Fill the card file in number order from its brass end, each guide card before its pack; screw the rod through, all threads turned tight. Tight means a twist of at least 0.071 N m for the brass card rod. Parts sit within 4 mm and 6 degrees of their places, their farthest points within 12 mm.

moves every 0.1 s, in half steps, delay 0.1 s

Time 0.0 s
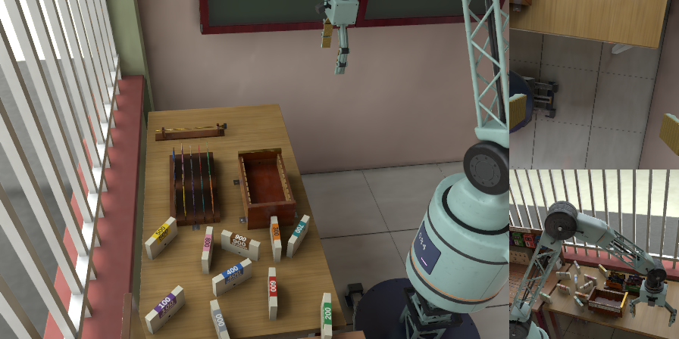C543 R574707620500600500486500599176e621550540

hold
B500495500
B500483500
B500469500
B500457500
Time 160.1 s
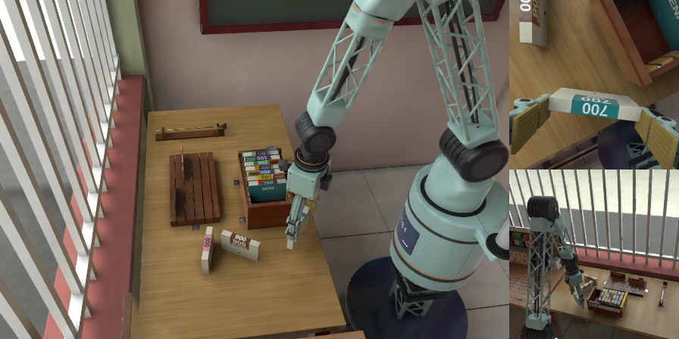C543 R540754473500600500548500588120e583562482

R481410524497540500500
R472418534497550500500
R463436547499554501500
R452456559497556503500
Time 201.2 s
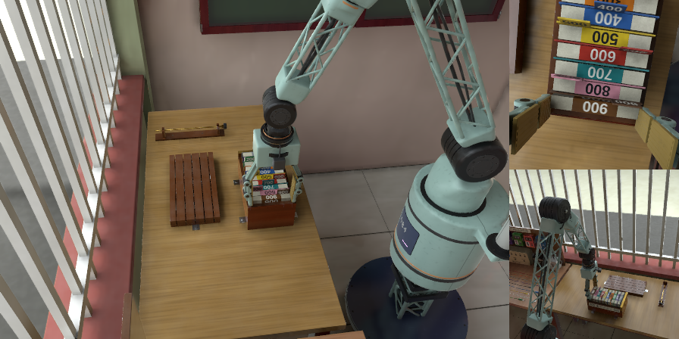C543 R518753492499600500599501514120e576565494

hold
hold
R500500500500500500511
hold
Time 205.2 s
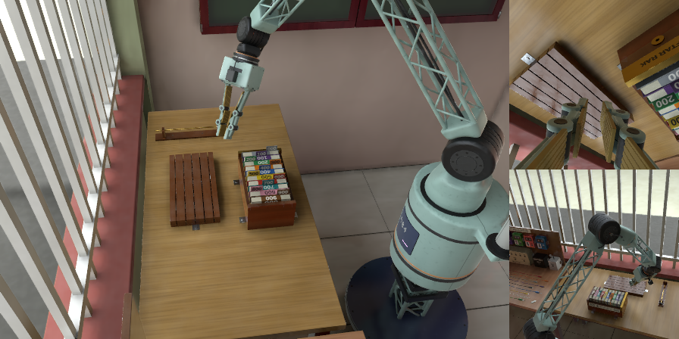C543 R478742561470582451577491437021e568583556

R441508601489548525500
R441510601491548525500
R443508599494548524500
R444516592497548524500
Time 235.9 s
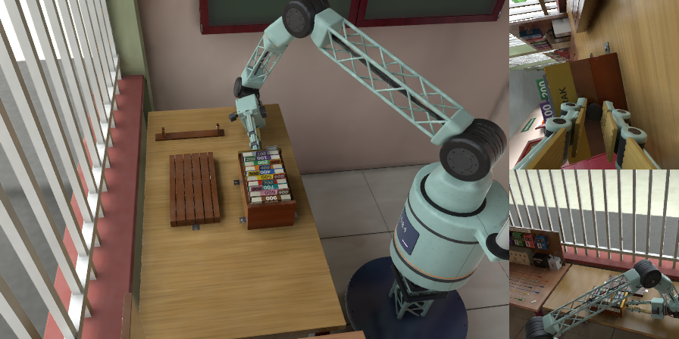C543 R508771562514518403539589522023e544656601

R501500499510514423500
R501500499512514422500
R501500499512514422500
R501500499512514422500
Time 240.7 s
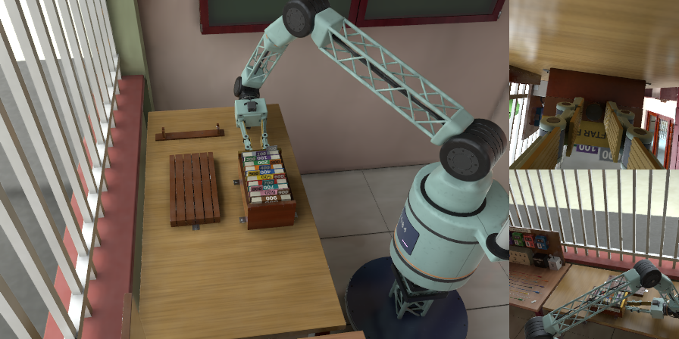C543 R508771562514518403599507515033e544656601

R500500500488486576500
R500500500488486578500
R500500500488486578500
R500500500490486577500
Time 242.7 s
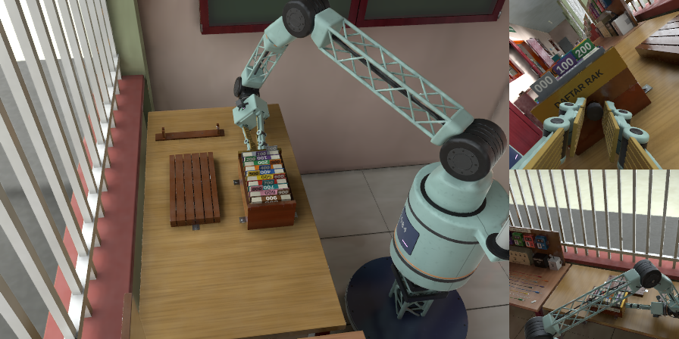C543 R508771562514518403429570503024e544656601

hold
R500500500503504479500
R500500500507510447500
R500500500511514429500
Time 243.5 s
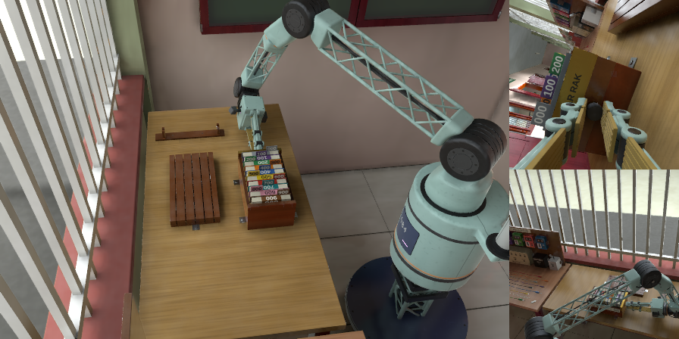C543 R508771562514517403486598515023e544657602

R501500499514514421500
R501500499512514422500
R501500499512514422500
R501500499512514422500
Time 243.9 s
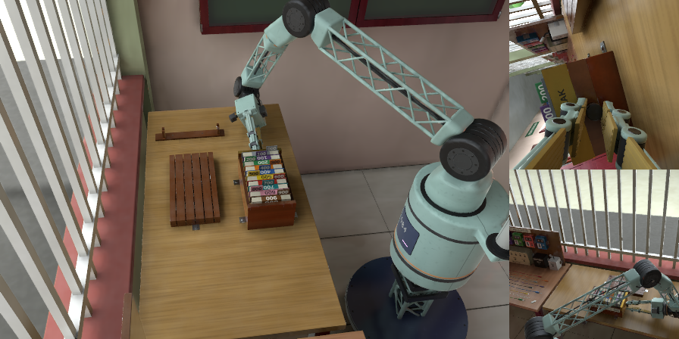C543 R508771562514518403545586523023e544656601

R501500499512514422500
R501500499510516423500
R501500499510516423500
R500500500512514422500
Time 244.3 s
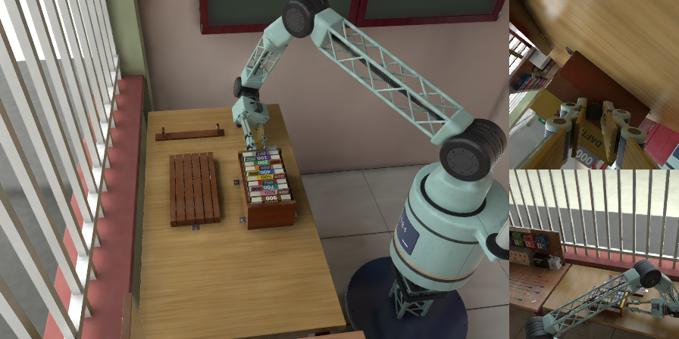C543 R508770562514518403588543521023e544656601

R500500500512514422500
R500500500512514422500
R501500501512516424500
R501500501510516423500
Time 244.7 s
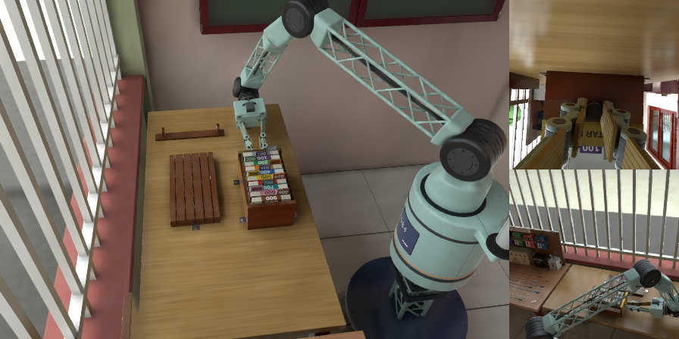C543 R508770562515518403598484512022e543656601

R501500501512516422500
R501500501512516422500
R501500501513516423500
R501500501513516423500
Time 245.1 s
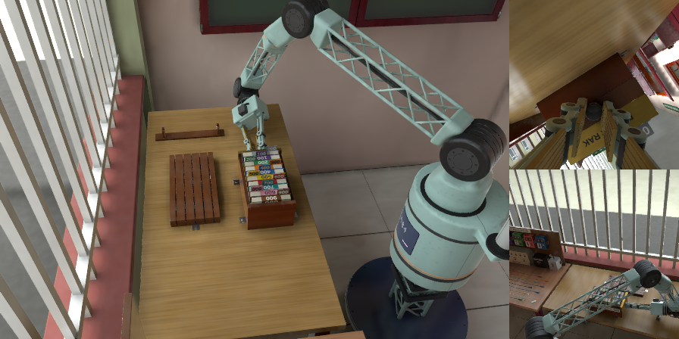C543 R508770562514517403572431498023e543656601

R501500501513514423500
R501500501513514423500
R501500501513516423500
R503500503513516423500
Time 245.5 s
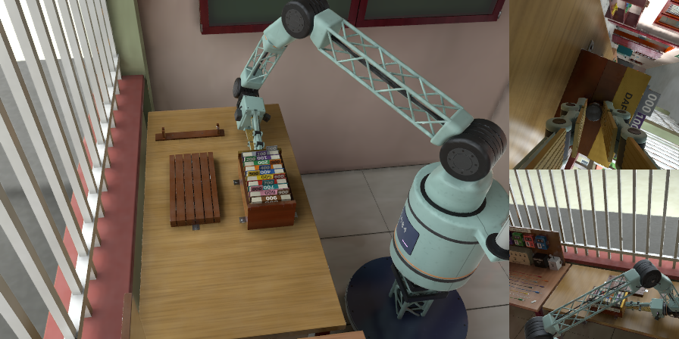C543 R508771562515517403520403486023e543657601

R503498503513514423500
R501498501512512422500
R501498501511512431500
R501498501505508462500
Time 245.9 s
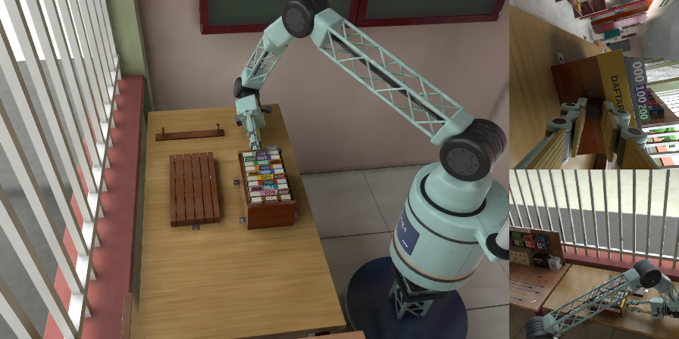C543 R508771562514518403461411478023e543656601

R503498503502502489500
hold
hold
R501498501501502487500
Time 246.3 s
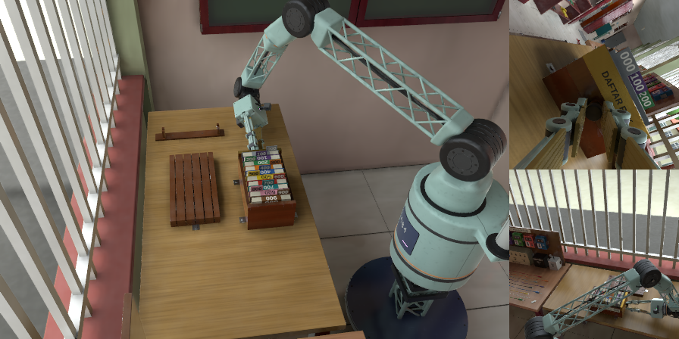C543 R508771562514518403445420477023e544656601

R501498501503504473500
R502498504505506467500
R502498504506506470500
R502498504503504481500
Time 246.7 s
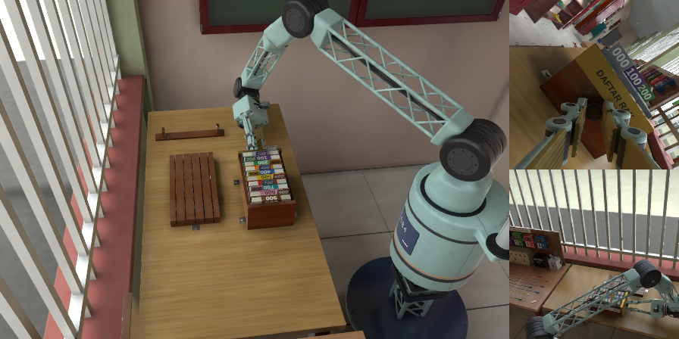C543 R508771561514518403431431477023e544656601

R500498503500500494500
hold
hold
R502498504499500501510
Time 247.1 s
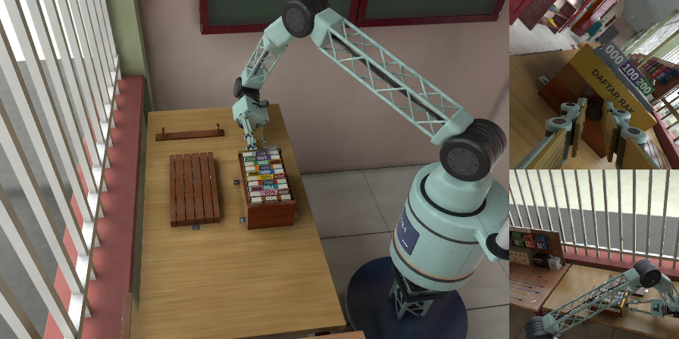C543 R508771561514518403425437478022e544656601

hold
hold
R500500500
R499500499498496517500
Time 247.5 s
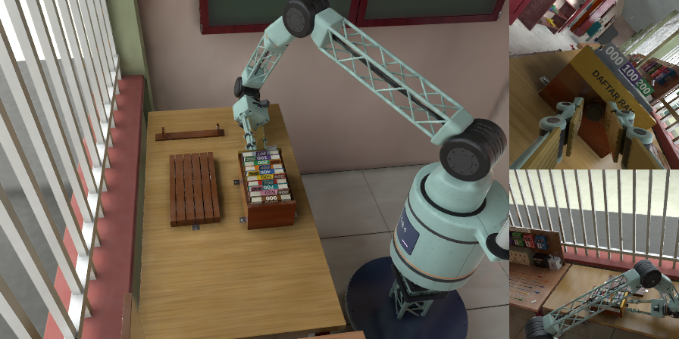C543 R508770562514518403426437478033e544656602

R500500500494490548500
R500500500489486571500
R500500500488486578500
R500500500488486578500
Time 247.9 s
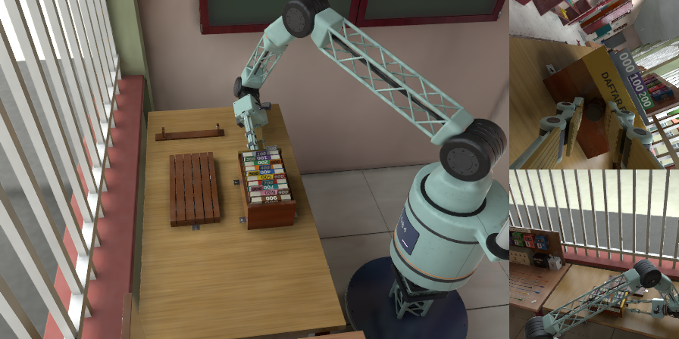C543 R508770562514518403451416477033e544656601

R500500500490486580500
R500500500490486580500
R500500500488484578500
R499500501488484578500
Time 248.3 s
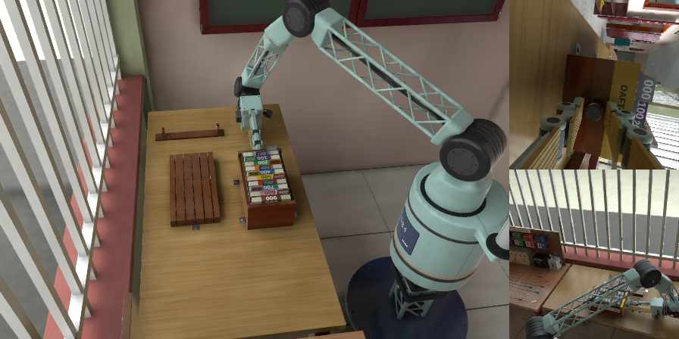C543 R508770562513518403510402483033e544655601

R500500500487484580500
R501498501487486580500
R499500501488486578500
R500500500488486578500
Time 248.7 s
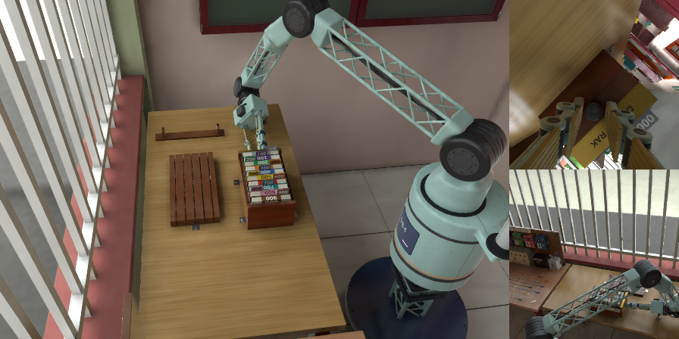C543 R508770562514518403566425496033e544656601

R500500500488486578500
R500500500490486577500
R500500500490486577500
R500500500490484577500
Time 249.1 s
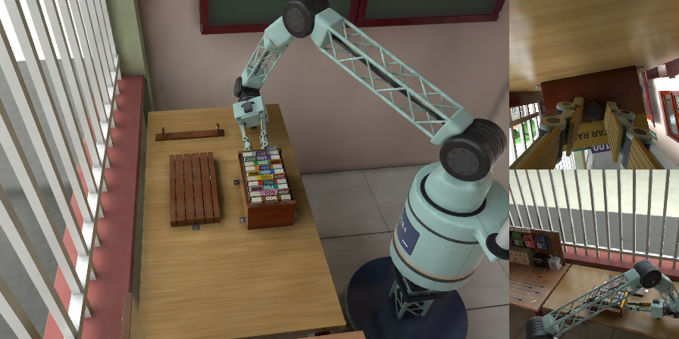C543 R508770562513518403597476509033e544656602

R500500500490484574500
R500500500488486576500
R500500500488486576500
R500500500490486577500
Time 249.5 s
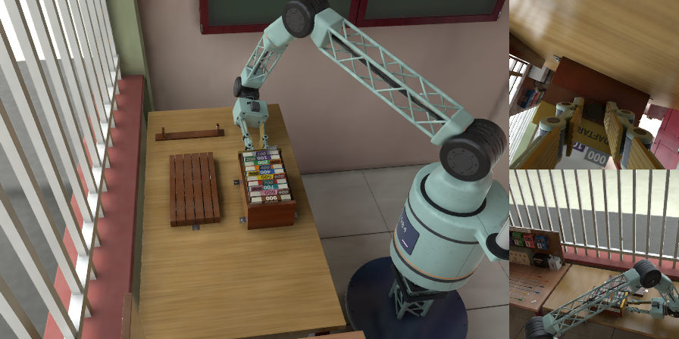C543 R508770562514518403592535520033e544656601

R500500500490486577500
R500500500488486576500
R500500500488486576500
R500500500490486577500
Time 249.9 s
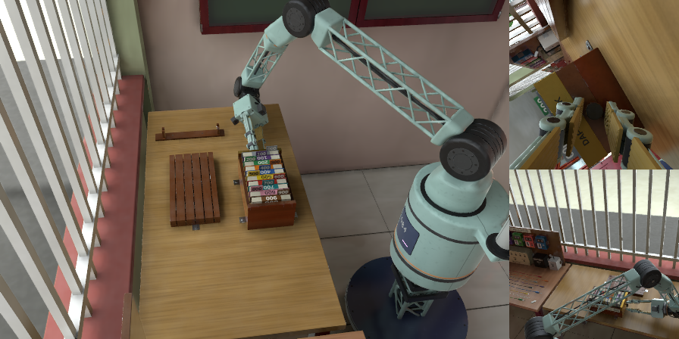C543 R508770562514518403554581523033e544656601

R500500500490486577500
R500500500490486574500
R500500500490486574500
R500500500490486577500
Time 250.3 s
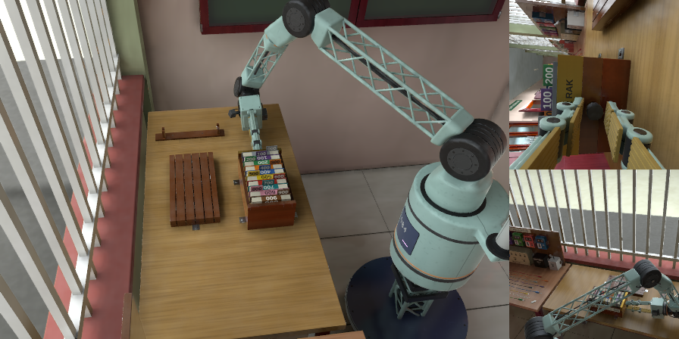C543 R508770562514518403498598518033e544656601

R500500500492488560500
R500500500496494529500
hold
hold
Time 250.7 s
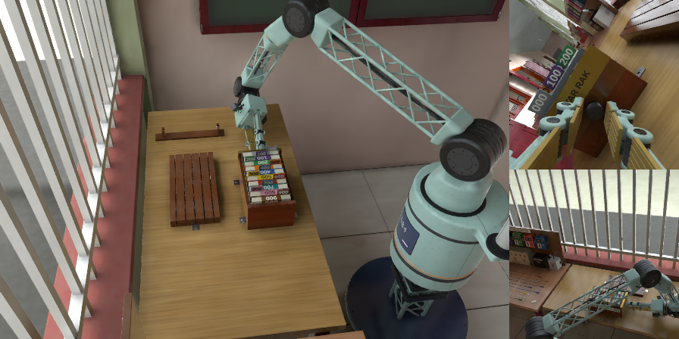C543 R508771562514518403456589510033e544656601

R500500500500500497487
hold
hold
hold
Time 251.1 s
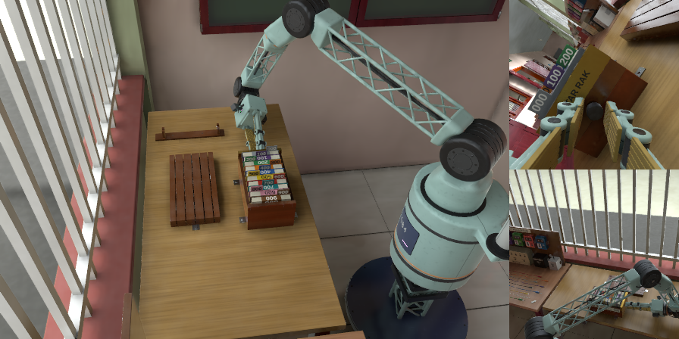C543 R508771562514518403457590510026e544656601

hold
hold
R500500500501502496500
R500500500505506467500
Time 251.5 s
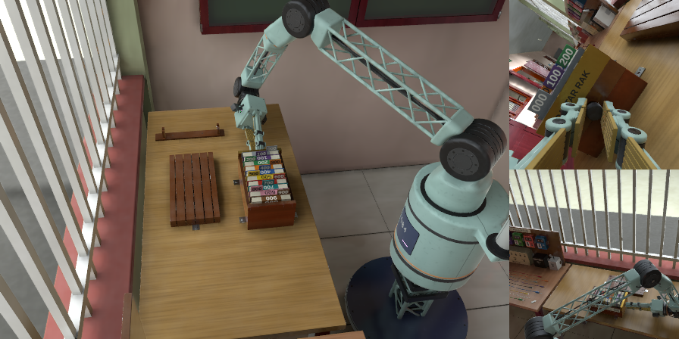C543 R508771562514518403458590510023e544656601

R500500500509512436500
R500500500513516423500
R500500500513516423500
R500500500513514423500
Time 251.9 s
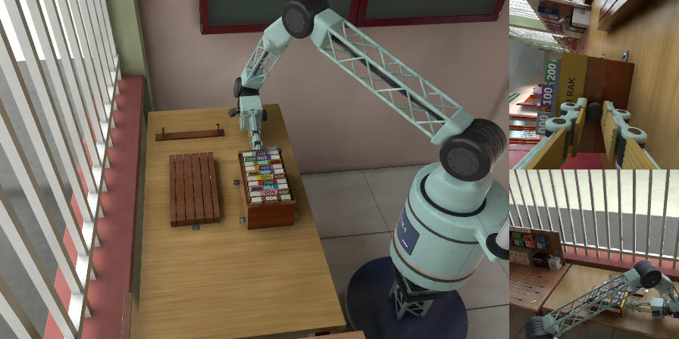C543 R508771562514518403504598518023e544657601

R500500500512514424500
R500500500512514424500
R500500500510514423500
R500500500510514423500
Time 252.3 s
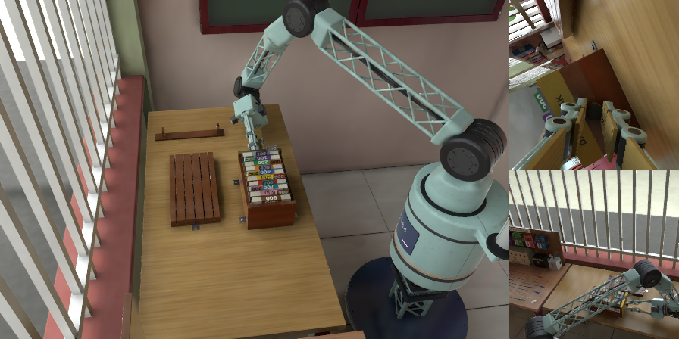C543 R508770562514518403560577523023e544656601

R500500500512514424500
R500500500512516424500
R500500500510516423500
R501500501510516423500
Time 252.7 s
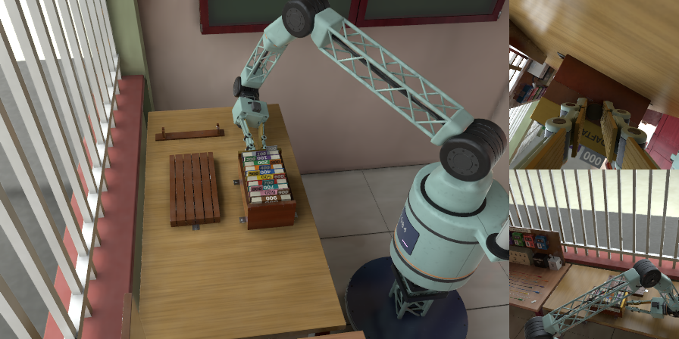C543 R508770562514519403594528519023e544656601

R501500501510514423500
R501500501512514424500
R500500503512516424500
R500500503513516423500
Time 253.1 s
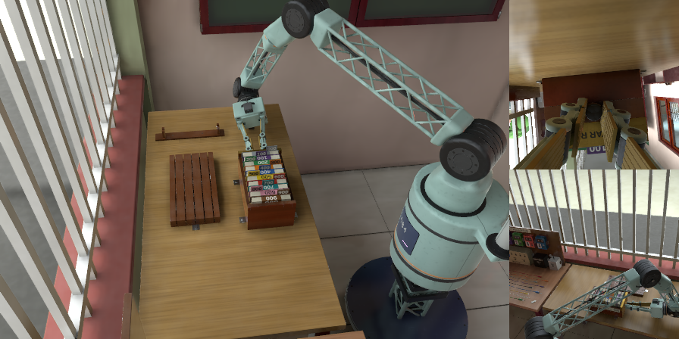C543 R508771561514518403593463507022e543656601

R500500503512516422500
R500500503512516424500
R502500504512516424500
R502500504513516423500
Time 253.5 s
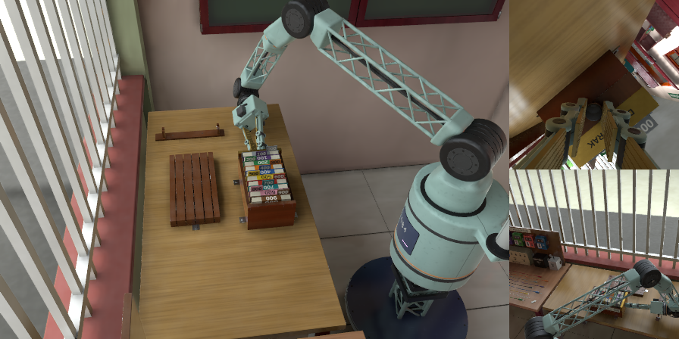C543 R508771561514518403562422495023e543656601

R502500504513514423500
R502498504515514424500
R502498504513514423500
R502498504512516424500
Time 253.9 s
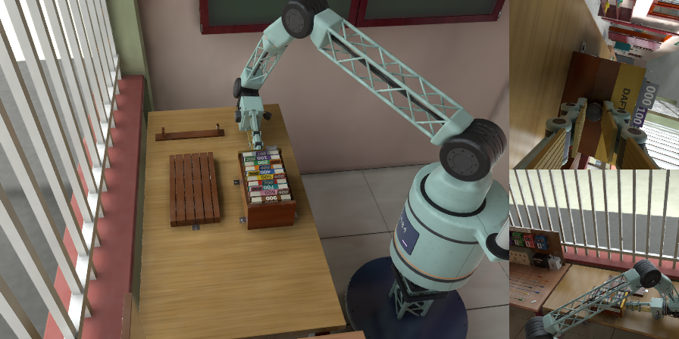C543 R508771561514518403507402483023e543656601

R502498504512514424500
R502498504513514423500
R502498504510510441500
R502498504503504473500
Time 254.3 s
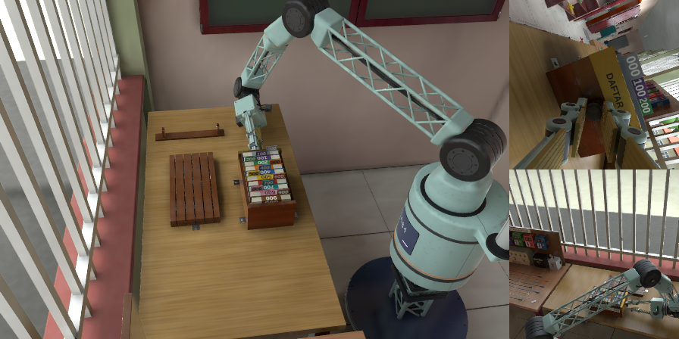C543 R508771561514519403447418477023e544655601

hold
hold
R502498504502502489500
R502498504504506474500
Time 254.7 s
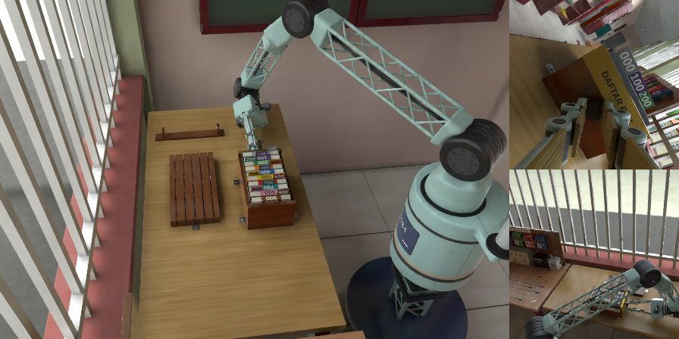C543 R508771561514518403444421477023e543656601

R502498504505506467500
R502498504504506469500
R502498504502502483500
R502498504500500494500
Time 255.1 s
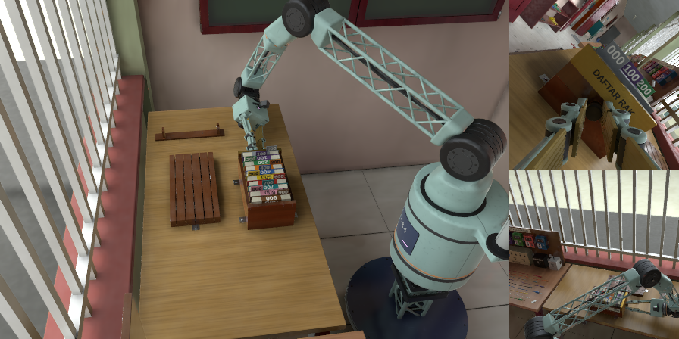C543 R508771561514518403426437478023e544656601

hold
hold
R500500500500500500500
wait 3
R500500500500500500510
hold
hold
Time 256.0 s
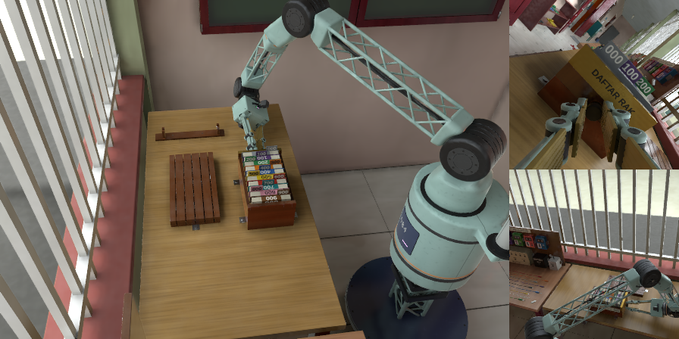C543 R508771561514518403425438478022e543656601

hold
R500500500500500503500
R500500503496496526500
R502498507491490554500
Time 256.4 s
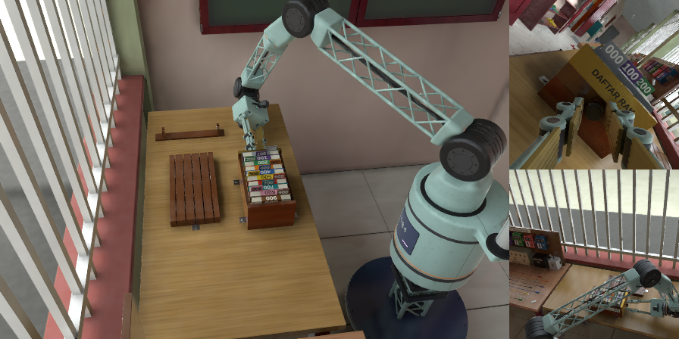C543 R508771561514518403426437477033e544656601

R500498506489486571500
R501498501490486577500
R500500500490486577500
R500500500490486577500
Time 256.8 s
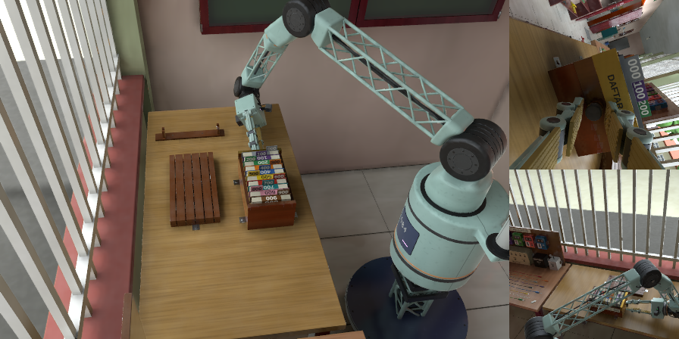C543 R508770562514518403467408478033e544656601

R499500501490484577500
R500500500487484577500
R500500500487486577500
R500500500490486577500
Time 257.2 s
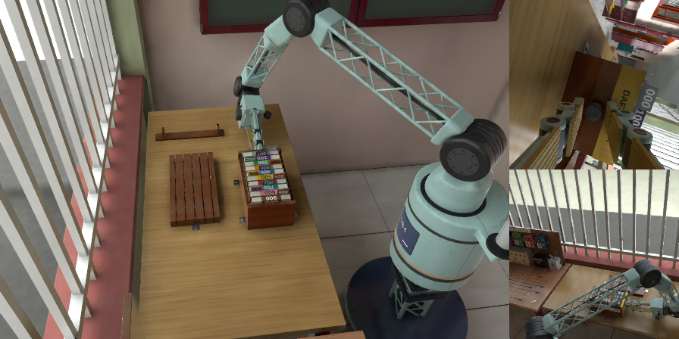C543 R508770562514518403526405486033e544656601

R500500500490486577500
R500500500490486577500
R500500500488486578500
R500500500488484578500
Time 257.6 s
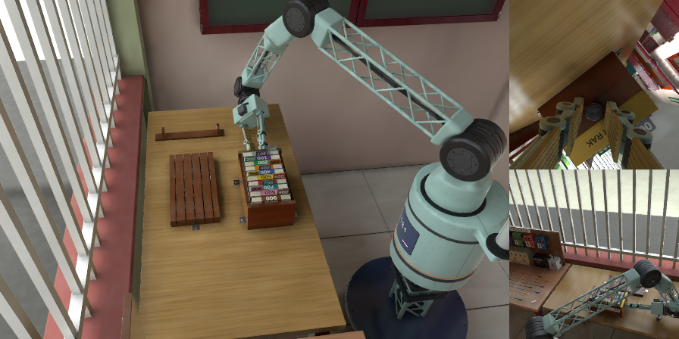C543 R508771562514518403576435498033e544656601

R500502500490484574500
R500500500493490550500
hold
R500500500500500503500
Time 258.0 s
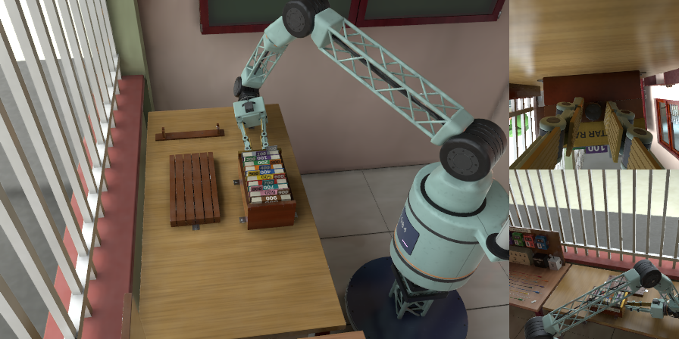C543 R508770562514518403598482511033e544656601

hold
hold
R500500500500500500487
hold
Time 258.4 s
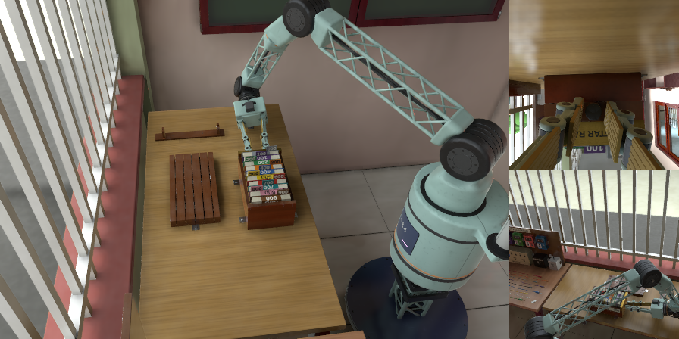C543 R508770562514518403598483511033e544656601

hold
hold
hold
hold
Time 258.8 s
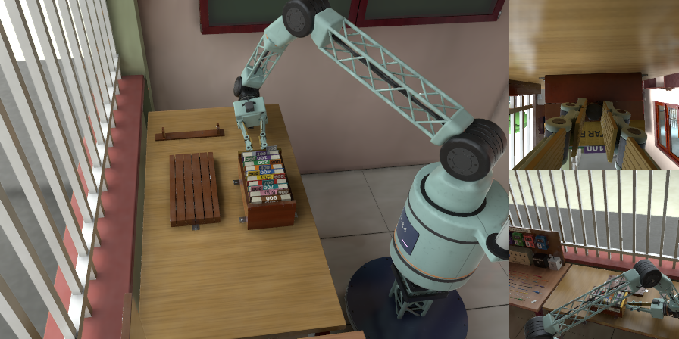C543 R508770562514518403598483511023e544656601

R501500501500500497500
R501500501503504476500
R500500500507510447500
R500500500511514429500
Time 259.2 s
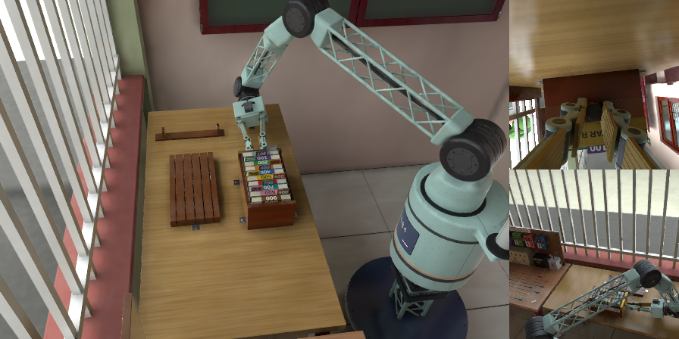C543 R508770562514518403595471508023e544656601

R501500499510514423500
R501500499510516423500
R501500499513516423500
R501500499513516423500
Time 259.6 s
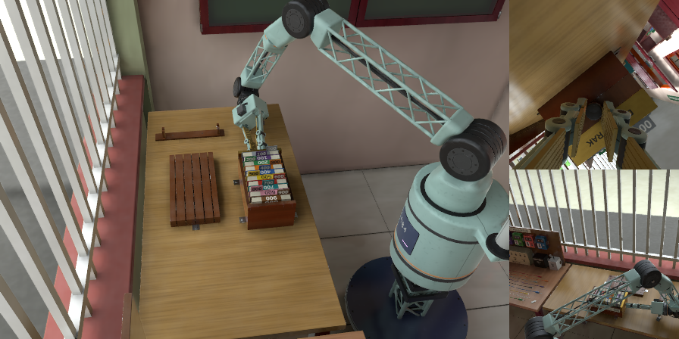C543 R508770562514518403564423496023e544657601

R500500497512514422500
R501500499512514422500
R501500499512516422500
R500500500513516420500
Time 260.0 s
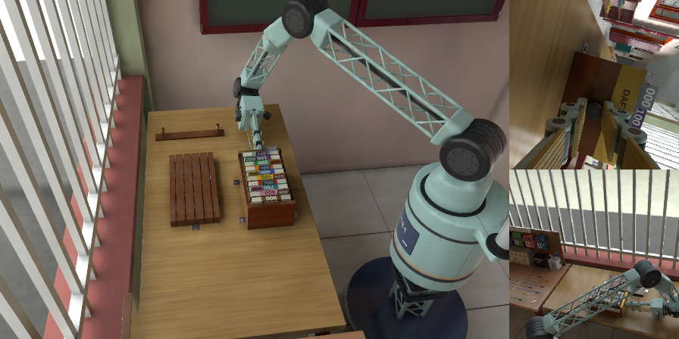C543 R508771562515518403510402484023e543656601

R500500500513516423500
R500500500513514426500
R500500500511512437500
R499500501505506464500
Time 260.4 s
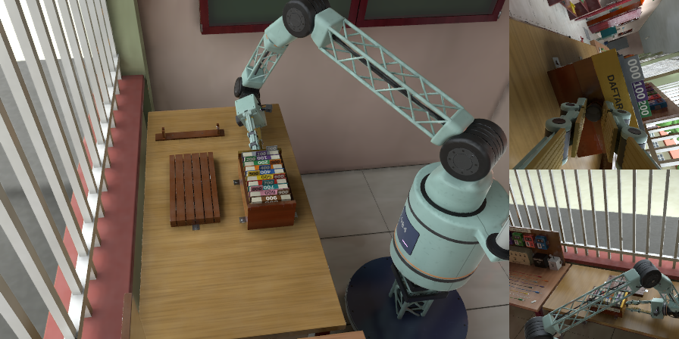C543 R508770562514518403454414478023e544656601

hold
hold
R499500501504502487500
R499500501506506473500
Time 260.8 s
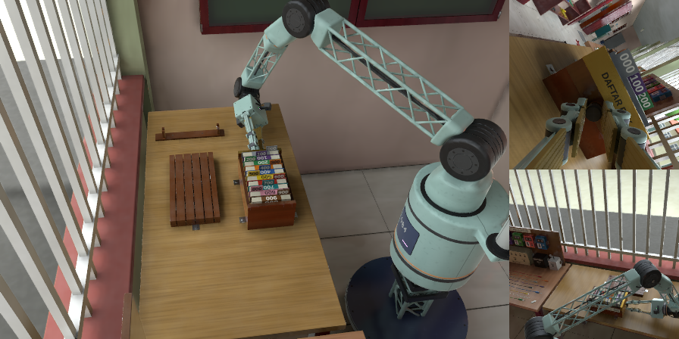C543 R508770562514518403444420478023e544656601

R499500501507506466500
R500500503505506467500
R500500503503504481500
hold
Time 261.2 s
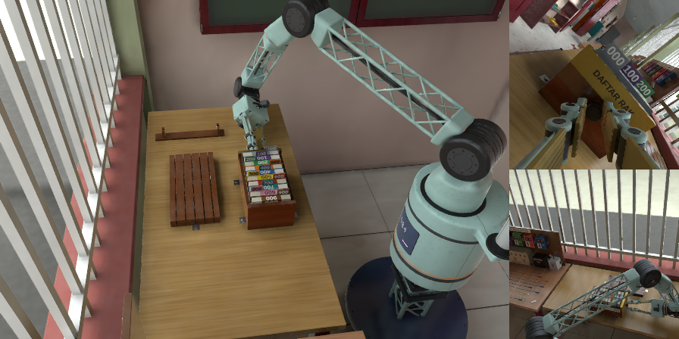C543 R508770562514518403426436478023e544656601

hold
R500500503500500500527
hold
hold
hold
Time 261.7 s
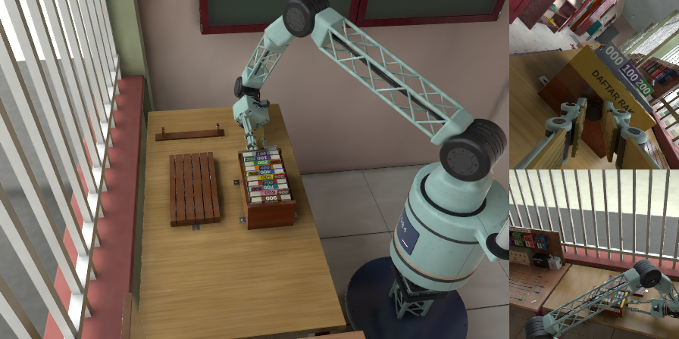C543 R508770562513518403426437478026e544655601

R500500500
hold
R500500500
R498496514
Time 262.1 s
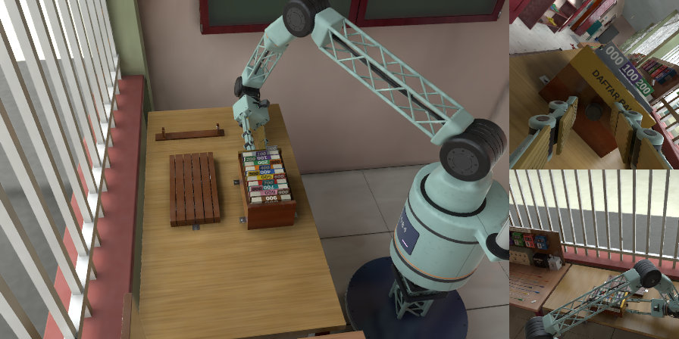C543 R508770562513518403426437478050e544656602

R496492529500498503500
R496490537508496518500
R495488536516492536500
R496482529522488544500
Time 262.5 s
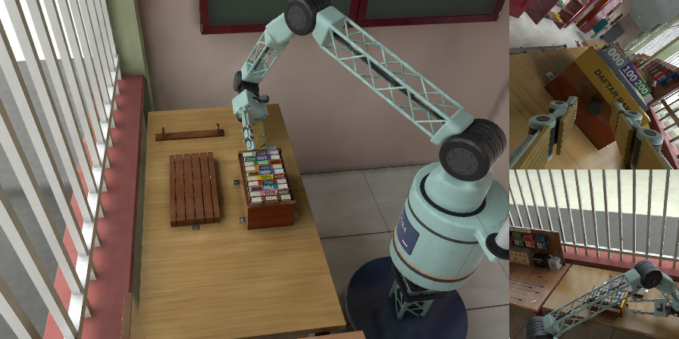C543 R507769568514523404433431474050e546655603

R495480523525486547500
R498474517524482548500
R498470514525480547500
R498470509525476544500
